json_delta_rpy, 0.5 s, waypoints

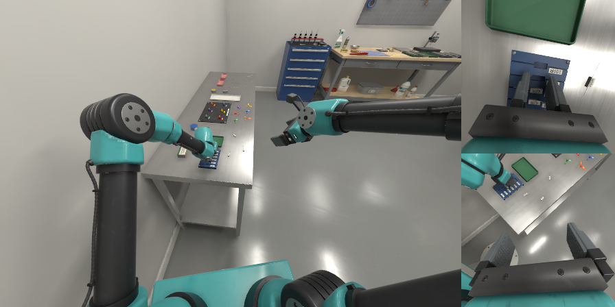R 483 -270 306, 64 32 -70, 61 -76 21, 94. L 701 18 30, 41 -11 -91, -26 -97 0, 30. Camera 51 -11 654, 70 -10 -70, -13 -99 0

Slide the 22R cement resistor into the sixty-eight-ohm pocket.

{"right": {"position": {"x": 0.1, "y": 0.1, "z": 0.0}}, "left": {"position": {"x": -0.1, "y": -0.3, "z": -1.0}, "grip": 0.21}}
